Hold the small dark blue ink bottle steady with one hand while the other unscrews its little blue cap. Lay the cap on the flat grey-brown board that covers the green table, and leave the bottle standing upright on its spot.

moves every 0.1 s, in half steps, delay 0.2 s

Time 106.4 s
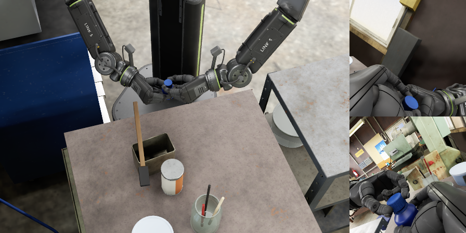C556 R499761447595527512513501401011t514522604i515552605m505539551r491536547l482535543e428710520 L497751447418534545548500588008t513477603i514448603m505464558r492466552l482467547e583686482

L494502508i502513496m500500497r500500498
Lt501488497i501509497r500500498l500499498
L498500504t501487496i501510497m500499498r500499498
hold
Lt501486495i501511496l500499499
Lr500499499
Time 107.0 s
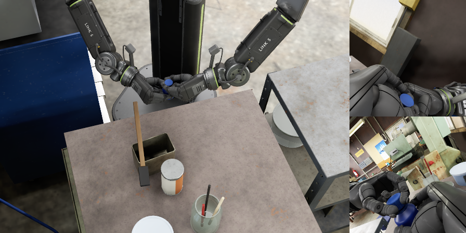C556 R500761447595527512513501401011t514522604i515552605m505539552r491536547l482535543e428710520 L495752448418534545548500588000t514471603i515453603m505463553r492466548l482466544e583687483

hold
Lt501486496i502511496
Lr499499499
L500498500500490500500
L500498500500476500500t501485495i502512495
L498498502498462500500
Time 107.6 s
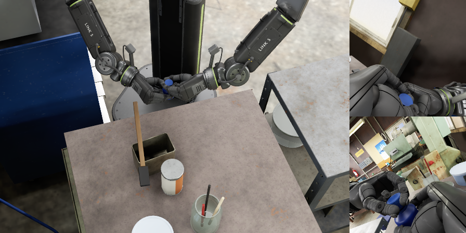C556 R500761447595527512513501401011t514522604i515552605m505539552r491536547l482535543e428710520 L495752448418534545548500588000t513470603i514454603m505463553r492465547l482465543e583687483

L500500502498456500500
L500500504500462500500
hold
hold
L500500500500496500500
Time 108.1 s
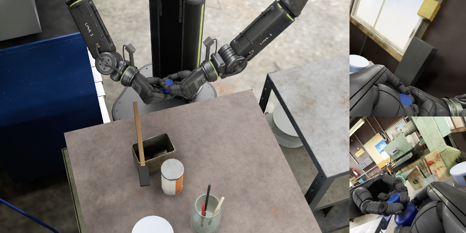C556 R500761447595527513513501401011t514522604i515552605m505539552r491536547l482535543e428710520 L495752448409535523525500597000t513469603i514456602m505462553r491464547l482465543e587689488

Lt501485494i501508496
hold
hold
L500498502500484500500
Rt503548469 L500498502500468500500
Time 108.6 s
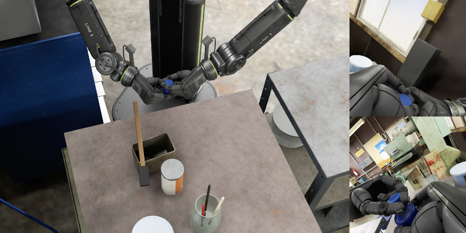C556 R500761447595527513513501401011t514522604i515552605m505539552r491536547l482535543e428710520 L495752447408535520522500598000t513469603i514456602m505462553r491464547l482465543e587689489

L500498502500458500500
L502500502500456500500
L502502502500468500500
hold
hold
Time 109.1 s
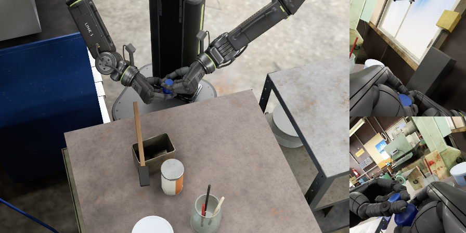C556 R500761447595527513513501401011t514522604i515552605m505539552r491536547l482535543e428710520 L494751447406534502502500600000t513469603i514456602m505461553r491464547l482465543e589692493

hold
L502500500500498500500
hold
Lt502484494i501507497m500501500
hold
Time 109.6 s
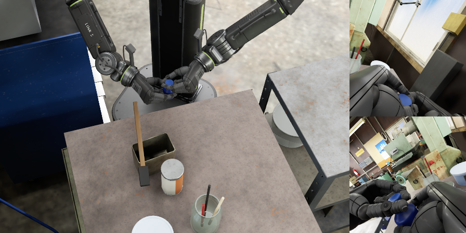C556 R500761447595528513513501401011t514522604i515552605m505539552r491536547l482535543e428710520 L495752446406534495494500600000t513469603i514457602m505461553r491464547l482465543e589693494

L500500502500492500500t504473486i504518490m500501501r500500501l500500501
L500498500500476500500t507461473i507530478
L502500502500472500500t508459470i508531475
L502500502500478500500m500501501r500499500
Li507528477l500500499
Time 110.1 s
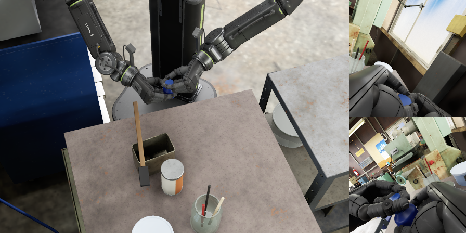C556 R500761447595528513513501401011t514522604i515552605m505539552r491536547l482535543e428710520 L495752446407534488487500599000t514468602i515459601m505461552r491464548l481465543e589694494

hold
Lr500500499
hold
L502500502500496500500
L502498502500484500500
L502500502500472500500
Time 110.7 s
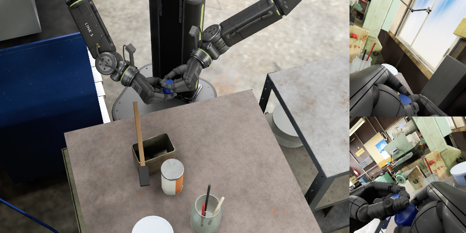C556 R500761447595528513513501401012t514522604i515552605m505539552r491536547l482535543e428709520 L495752446408534482481500598000t515468602i515460601m505460552r491464547l481465543e588696495

L500500502500472500500
hold
hold
L502500502
hold
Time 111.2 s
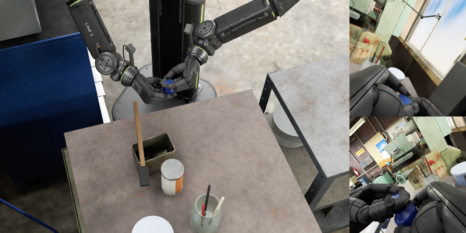C556 R500761448595528513514501401012t514522604i515552605m505539552r491536547l482535543e428709520 L495752446411535470468500595000t515468602i515460601m505460553r491464547l481465543e587699495

Lt506459469i507527478
R500500502498510500500t504548468i506461472e487518516
R500500504498526500500
R498498504498532500500
hold
hold
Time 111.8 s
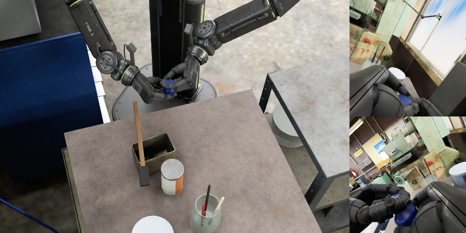C556 R500761447596528509509501400012t514521604i515552605m505540552r491536547l482535543e426711522 L495752446411535469468500595000t515469602i515460601m505460553r491464547l481465543e587699495

R500498500500506498500
hold
hold
R502498504498520500500
R502498504498534500500
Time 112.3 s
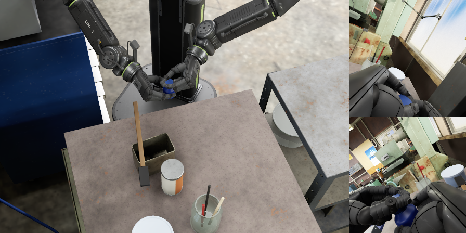C556 R500761447596528500500501400012t513521604i515552605m505540552r491536547l482535543e423715525 L495752446411535470468500595000t515469602i515460601m505460553r491464547l481465543e587699495

R500498504498532500500
R498498504
L500502500
hold
hold
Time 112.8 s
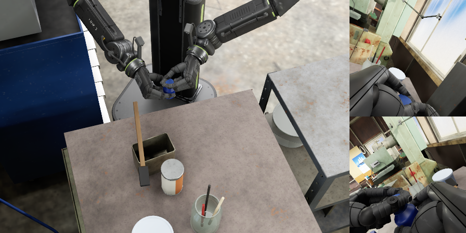C556 R500761447595528486486500401012t513521604i515552605m505539552r491536547l482535543e423721532 L495752446411535469467500595000t516468602i515460601m505460552r491464547l481465543e587699495

L502500502i506527479
R502498504500504498500 L502498504500492500500
R502498504500512498500 L502498502500478500500t504459470
R500498504498520500500 L500500502500464500500
R500498504498524500500 L500500502500456500500i506527478
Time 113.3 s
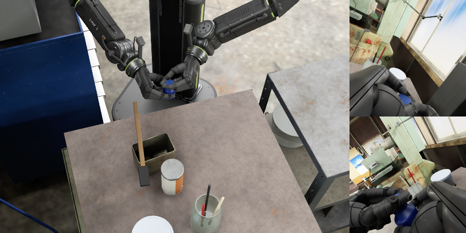C556 R500761447595528485484500401012t513521604i514552605m505539551r491536547l482535543e423722533 L495752445412535468466500594000t516468602i515460601m505461552r491464547l481465543e586699495

R500498504498520500500 L500500502500462500500t504459469
R500498502 L500500502500476502500
L500502500500488502500
Li506527479
hold
